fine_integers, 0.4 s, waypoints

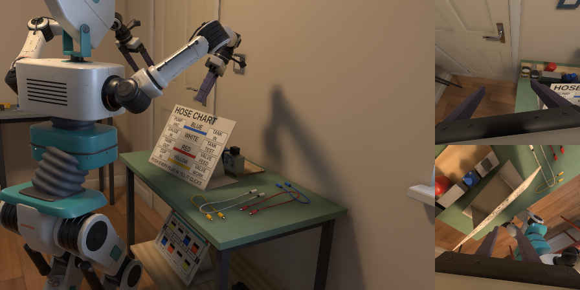R 403 -302 310, -33 32 -89, -93 -24 26, 50. L 574 75 381, 58 -18 -79, -30 -95 0, 128. Base. Camera -953 -974 551, 88 38 -27, 41 -91 5
40259,-30169,31025,-23351,19099,7282,5019,57433,7494,38145,28539,-4392,9657,12800,0,0,0

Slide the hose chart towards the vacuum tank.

45225,-32820,29130,-14993,23518,9907,5019,57425,7481,38162,28542,-4393,9646,12800,-34,-6,2
